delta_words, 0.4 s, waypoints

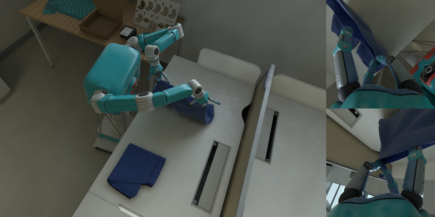R 349 1099 771, 52 85 10, 21 -24 95, 0, tips 0 -2 123, 75 0 122, 0 5 121, -83 0 119. L 47 1100 940, 24 92 -32, -52 -15 -84, 0, tips 0 -5 120, 76 0 121, 0 -12 127, -85 0 118. Base. Camera 1392, 6 84 55, 100 -7 0

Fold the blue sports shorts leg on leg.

R left 21 down 41 near 36 tipnear 2 cw 3 tipleft 5t500530472i500500499m500463460r498500499 L left 20 down 41 near 38 tipnear 2 tipleft 4t500474475i500500500m500549447r500500500 B500500500
